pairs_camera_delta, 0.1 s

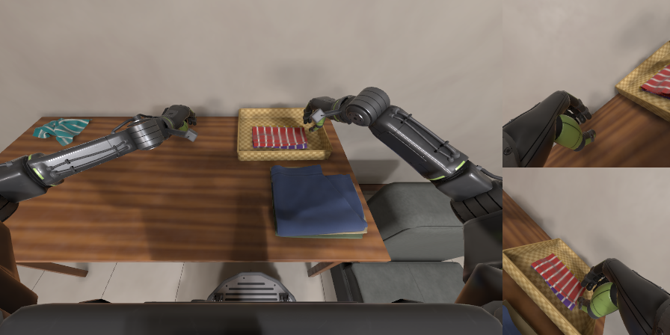R 197 -145 612, -7 40 91, -26 -89 37, 19, tips 15 30 124, 21 64 125, 4 64 125, -13 64 122, -27 66 109. L -213 -144 646, 7 19 98, -13 98 -18, 20, tips 15 -29 124, 21 -64 125, 4 -64 125, -13 -64 122, -28 -67 109. Base. Head 0 52. Camera 1355, 0 -62 -79

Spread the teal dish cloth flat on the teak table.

R: position x=-1 y=+0 z=+0 rotation rx=+0.0 ry=+0.1 rz=+0.0 thumb thumb_x=+0 thumb_y=+0 thumb_z=+0 middle middle_x=+0 middle_y=+0 middle_z=+0 ring ring_x=+0 ring_y=+0 ring_z=+0 little little_x=+0 little_y=+0 little_z=+0 | L: position x=-1 y=+0 z=+0 rotation rx=+0.0 ry=+0.1 rz=-0.1 grip=+1 index index_x=+0 index_y=-1 index_z=+0 middle middle_x=+0 middle_y=-1 middle_z=+0 ring ring_x=+0 ring_y=+1 ring_z=+0 little little_x=+0 little_y=+0 little_z=+0 | base forward=+0 left=+44 turn_left=-0.1 | head pan=+0.1 tilt=-0.1
